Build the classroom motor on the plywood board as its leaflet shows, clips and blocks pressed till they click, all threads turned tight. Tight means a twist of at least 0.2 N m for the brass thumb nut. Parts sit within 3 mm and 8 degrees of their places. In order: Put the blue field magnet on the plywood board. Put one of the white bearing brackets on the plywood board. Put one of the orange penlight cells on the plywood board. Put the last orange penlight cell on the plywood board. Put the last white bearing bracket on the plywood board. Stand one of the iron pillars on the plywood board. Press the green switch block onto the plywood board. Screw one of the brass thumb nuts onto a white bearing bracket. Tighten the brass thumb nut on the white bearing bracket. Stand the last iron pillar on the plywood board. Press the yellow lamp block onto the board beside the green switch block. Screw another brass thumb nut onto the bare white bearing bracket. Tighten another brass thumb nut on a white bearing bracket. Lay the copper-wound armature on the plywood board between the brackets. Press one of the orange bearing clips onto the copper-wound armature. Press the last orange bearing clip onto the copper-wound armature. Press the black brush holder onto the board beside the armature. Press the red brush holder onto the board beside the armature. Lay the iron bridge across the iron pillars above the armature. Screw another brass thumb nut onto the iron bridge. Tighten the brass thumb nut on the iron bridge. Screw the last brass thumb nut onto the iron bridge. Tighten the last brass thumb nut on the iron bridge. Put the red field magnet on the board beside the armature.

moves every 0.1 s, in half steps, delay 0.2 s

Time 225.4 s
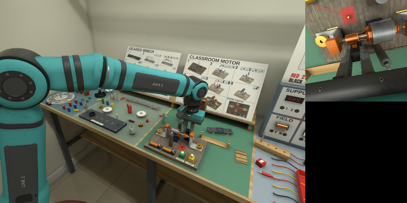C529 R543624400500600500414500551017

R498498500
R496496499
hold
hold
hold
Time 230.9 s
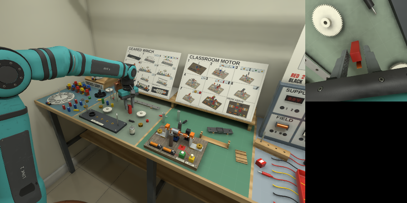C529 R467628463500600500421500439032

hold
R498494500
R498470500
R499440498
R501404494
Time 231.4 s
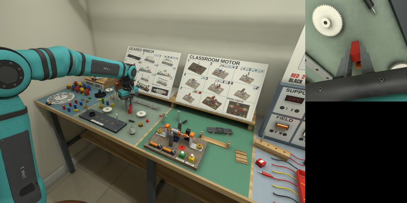C529 R467628463500600500421500439017

R509384488500502500500
R526380471500512500500
R544390449500524500500
R564414425500534500500
R579442408500542500500
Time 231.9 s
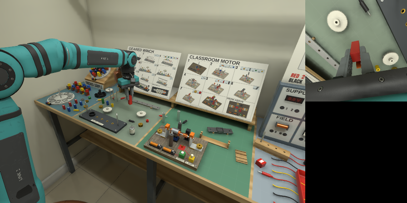C529 R469608460500600500419500441017

R589468399499544498500
R592484395499546498500
R595494394499546498500
R595498392498548500500
R595498392498548500500
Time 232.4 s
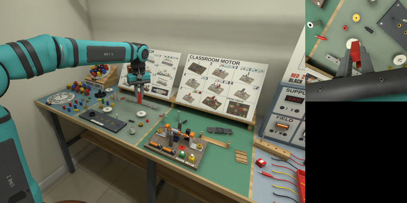C529 R484599444499600501407500464017

R593498392499548498500
R593498392499546498500
R593498392499546498500
R595498394498546500500
R595500394498548500500
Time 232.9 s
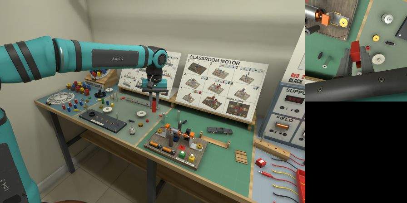C529 R505598420500600501400500501017

R595502392499548498500
R593506392499548498500
R590524397499546498500
R581546407498544500500
R561572431498532500500
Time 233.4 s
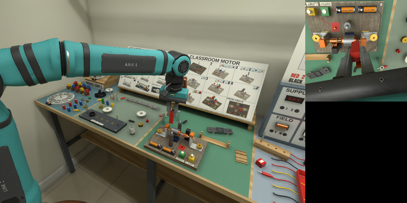C529 R523599400500600501405499531017

R538588456499520498500
R516588477
R504574491
R501548496
R498522500500500500500
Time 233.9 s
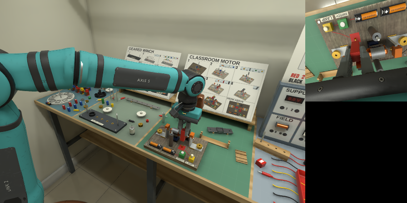C529 R535614386500600500414500551017

hold
hold
hold
R499500498
R499504498
R499512498
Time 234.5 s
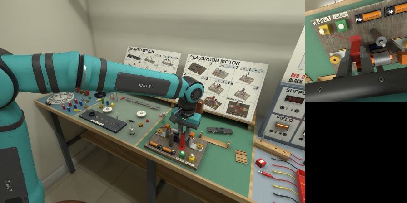C529 R535619386500600500414500551017

R498518500
R496522499
R498524500
R498528500
R498528500
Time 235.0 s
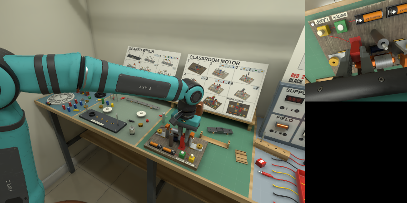C529 R535622386500600500414500551017

R498526500
R498518500
R498510500
R498500500
R498498500
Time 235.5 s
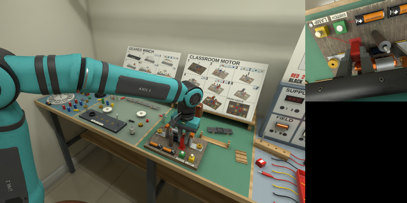C529 R535623386501600500414500551017

hold
hold
hold
R498498500500500500525
hold
hold
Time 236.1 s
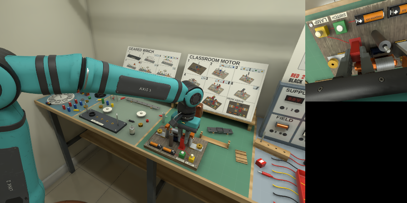C529 R535623386500600500414500551019

hold
R499482498
R499456498
R505428503500492500500
R519410513500478500500
R541416527500458500500
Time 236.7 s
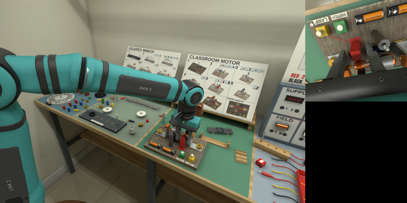C529 R535622386500600500414500551042

R564440539500434500500
R580466549500416500500
R592486554500406500500
R593494556502404500500
R593498556502404500500
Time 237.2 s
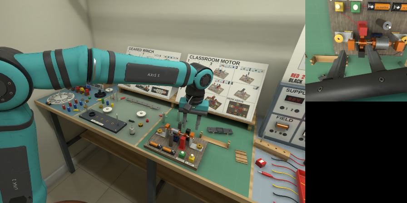C529 R544607392500600500402500521042

R591498556500404500500
R593498556500404500500
R593500556500404500500
R593502556500404500500
R591510556500404498500
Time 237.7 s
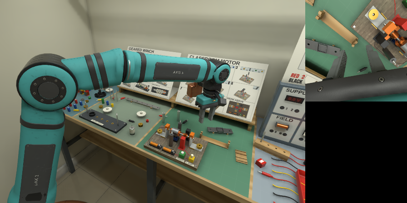C529 R564607404500600500411500454042

R587522555500404498500
R578538549500410500500
R566558541500420500500
R548568531500440500500
R529570518
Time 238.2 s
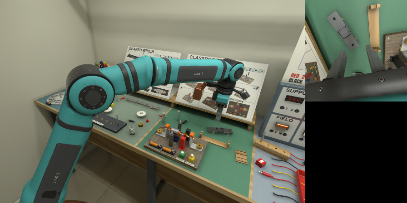C529 R583610415500600500461500408042

R513554507500484498500
R504532501
hold
hold
hold
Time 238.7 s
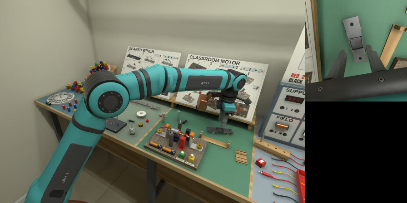C529 R590623419500600500487500401042

R499516498500500500508
R497534497
R497548497
R497548497
R497540497
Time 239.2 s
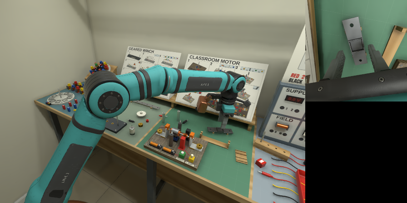C529 R590625419500600500487500401050

R497532497
R499520498
R498508500
hold
hold
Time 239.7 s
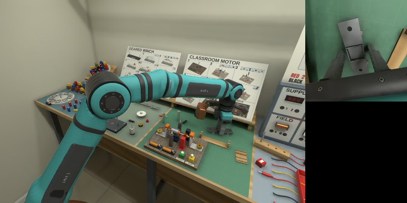C529 R590635419500600500487500401050

hold
hold
R499496498500500500460
R499496498500500500460
R499496498500500500464
hold
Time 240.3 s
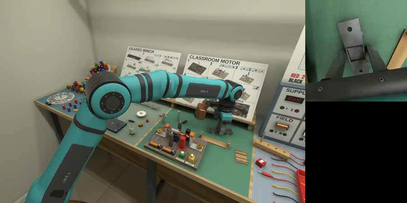C529 R590635419500600500487500401036

R498482500
R498456500
R494422499
R490392498
R475382492502514500500
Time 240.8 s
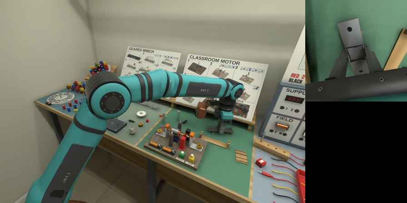C529 R590633419500600500487500401035

R456388485500538500500
R436410478500564500500
R419432471500582500500
R407454468500590500500
R402472465500594500500
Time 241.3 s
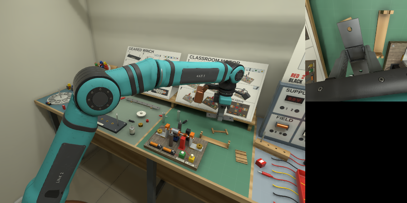C529 R584613417500600500471500404035

R397482466500594500500
R396490463500594500500
R395492465500594500500
R396496463500594500500
R395496465500596500500
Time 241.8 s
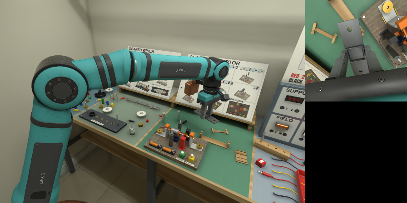C529 R565607411500600500418500443035

R395496465500596498500
R395496465500594500500
R398498464500592500500
R409504467502582500500
R424512473500568500500
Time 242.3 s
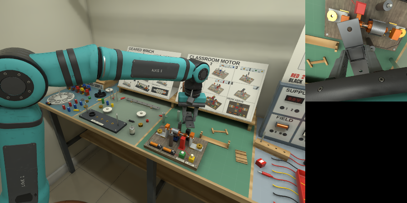C529 R541607403500600500401500514035

R447514482500546500500
R469510490
R486502497500510500500
hold
hold
